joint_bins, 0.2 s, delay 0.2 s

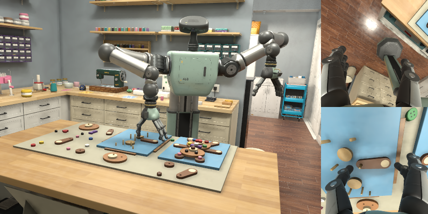R joints 112 57 -124 122 -70 2 91, 434 -296 915, 0 1 -100, 49 87 1, 101, tips 0 -62 145, 23 81 144, 0 56 146, -23 81 144. L joints 167 60 -145 130 -84 35 -125, 372 350 1132, 0 0 -100, 0 -100 0, 126, tips 0 76 145, 23 -74 147, 0 -74 147, -23 -74 147. Torso joints 741. Base. Camera 1744 -443 1324, -97 14 -19, 14 99 4

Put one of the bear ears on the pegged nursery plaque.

128 128 128 128 128 128 128 217 128 127 128 128 131 125 128 128 128 128 131 125 128 128 128 128 128 128 128 255 128 128 128 128 128 128 128 128 128 128 128 128 128 128 128 128
